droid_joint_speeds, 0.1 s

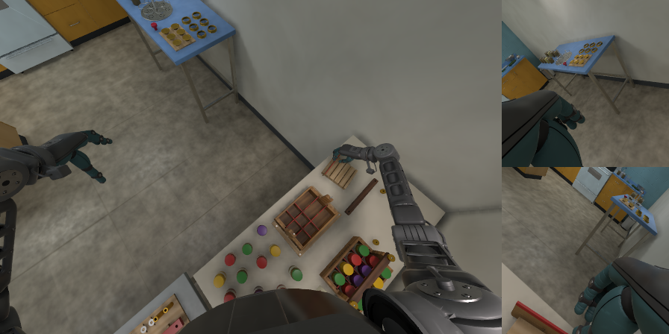R joints 4 39 6 61 78 -61 -76, 463 -523 904, 1 0 -100, 78 63 1, 13, tips 15 33 124, 24 61 125, 7 61 126, -10 40 66. L joints 8 62 8 130 56 -89 31, 460 363 1290, 0 0 -100, -100 0 0, 96, tips 15 12 123, 21 -106 124, 4 -106 125, -13 -107 122. Torso joints 585. Base. Camera 213 -10 1722, 33 -6 -94, -18 -98 0

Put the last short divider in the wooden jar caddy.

[0.20, -0.14, -0.08, -0.43, 0.00, 0.11, -0.32, 0.87, 0.000, 0.000, 0.000, 0.000, 0.000, 0.000, 0.000, 0.000, 0.000, 0.000, 0.000, 0.000, 0.00, 0.00, 0.00, 0.00, 0.00, 0.00, 0.00, 0.00, 0.000, 0.000, 0.000, 0.000, 0.000, 0.000, 0.000, 0.000, 0.000, 0.000, 0.000, 0.000, 0.000, 0.000, 0.000, 0.00]
